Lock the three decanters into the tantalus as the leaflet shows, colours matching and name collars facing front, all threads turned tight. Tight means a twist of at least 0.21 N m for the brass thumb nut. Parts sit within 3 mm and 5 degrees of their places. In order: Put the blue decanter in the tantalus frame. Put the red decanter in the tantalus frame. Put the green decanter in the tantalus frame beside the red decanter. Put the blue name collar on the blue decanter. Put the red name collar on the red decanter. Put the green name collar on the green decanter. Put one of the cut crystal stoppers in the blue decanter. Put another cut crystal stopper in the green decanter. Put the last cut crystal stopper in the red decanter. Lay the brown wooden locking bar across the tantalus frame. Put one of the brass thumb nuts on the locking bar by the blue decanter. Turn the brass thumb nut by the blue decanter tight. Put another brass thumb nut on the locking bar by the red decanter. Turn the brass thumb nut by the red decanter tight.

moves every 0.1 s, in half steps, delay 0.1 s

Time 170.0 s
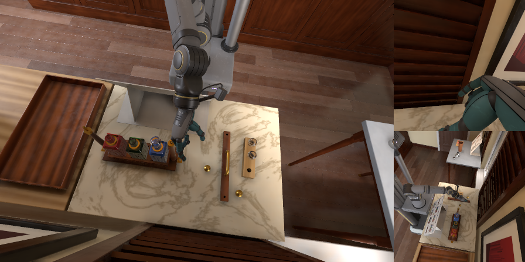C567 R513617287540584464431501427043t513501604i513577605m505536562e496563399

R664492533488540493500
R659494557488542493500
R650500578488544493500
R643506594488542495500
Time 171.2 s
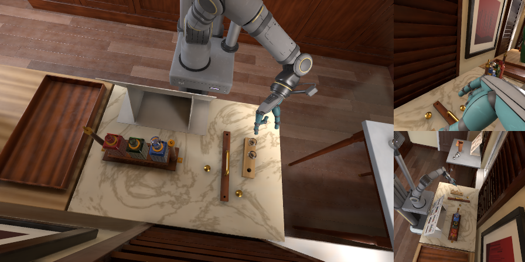C567 R570641313519574436404500471043t513501604i513577605m505536562e520574372

R506664498
R504650494
R501624490
R503592484
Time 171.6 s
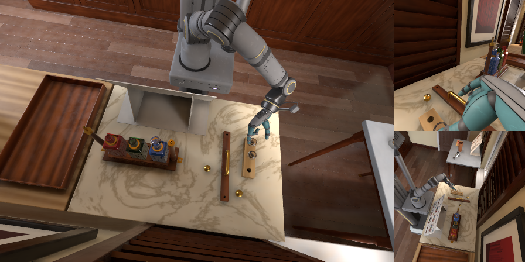C567 R572666312519574436404500472043t513501604i513577605m505536562e527587362

R503558484
R501530488
R500512494
hold
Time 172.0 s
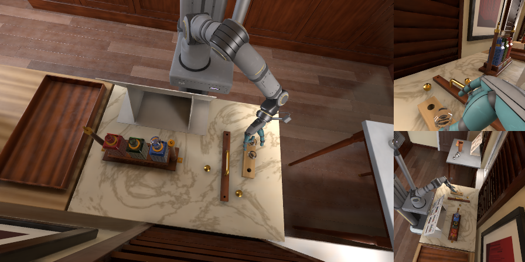C567 R573676310519574436404500471043t513501604i513577605m505536562e530592359

hold
hold
R500514492t500505500i500496500
R501528484500500502500
R505542476i500496500
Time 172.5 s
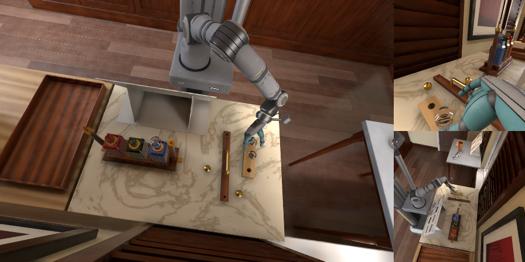C567 R573677310520574436404500471040t513503604i513575605m505536562e530593359

R507546474t500504500i500496500
R507542476t500504500i500496500
R505532482i500495500
R501520488t500503500i500495500
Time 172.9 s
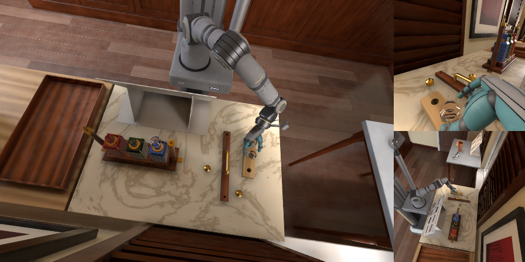C567 R574684306519574436404499471033t513508604i513570605m505536562e533599356

Rt500504500i500495500
Rt500504500i499495500
Rt500504500i499495500
Rt500504500i500495500
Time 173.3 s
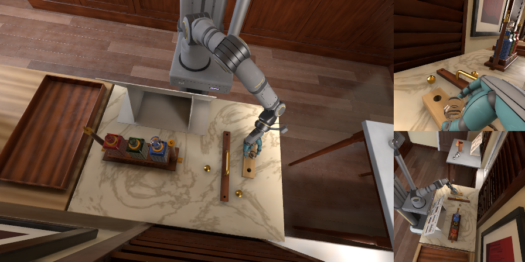C567 R574686305519574436404499471025t513512604i512564606m505536562e533600356

Rt500504500i500494500
Rt500504500i500494500
Rt500504500i500499500
Ri501495499
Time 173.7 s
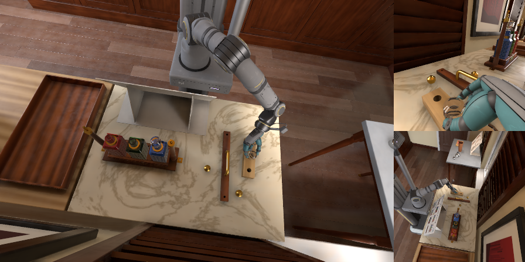C567 R574686305519574436404499471021t513515605i512561606m505536562e533600356

R498496500t501509498i502488497m500500498
R498488500t501515497i502482495m500500497
R498476500t501516496
R498462500t501517496i502483495m500500497
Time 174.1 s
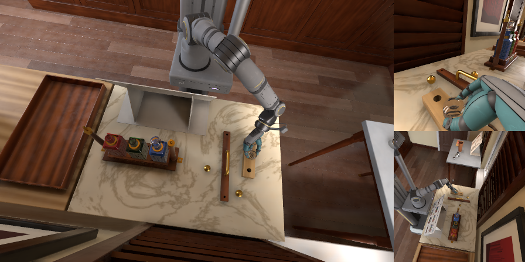C567 R574685305519574436404500471019t513516604i513559605m505537560e533599356

R498456500
R498464500m500500497
hold
hold
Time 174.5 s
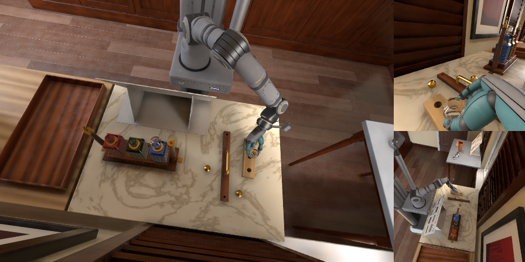C567 R574679305519574436404500471019t512516604i513559605m505537557e532596358

Rm500500498
hold
hold
R498472500t502516496m500501498
R498442500
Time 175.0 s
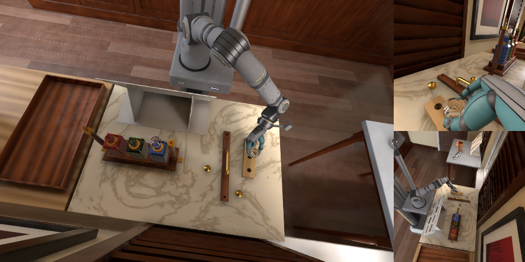C567 R574679305519574436404499471019t512516604i513559605m505537555e531595358

R498402500e469446522
R496374500
R496350498
R494338498
